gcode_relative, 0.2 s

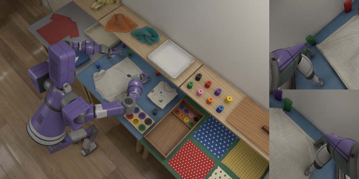R 685 -166 737, 1 0 -100, 99 16 1, 90, tips 15 -6 124, 21 99 125, 4 99 126, -12 100 122. L 683 170 738, 1 0 -100, -99 16 -1, 90, tips 15 6 124, 21 -99 126, 4 -99 125, -13 -100 122. Base. Camera -35 -779 2353, 33 33 -88, 71 -70 1

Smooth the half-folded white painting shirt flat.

T1 G91 G1 X-0.1 Y-6.9 Z0.2 A0.0 B0.0 C0.0 S89.6
T2 G91 G1 X-0.2 Y6.9 Z-0.1 A0.0 B0.0 C0.0 S89.6
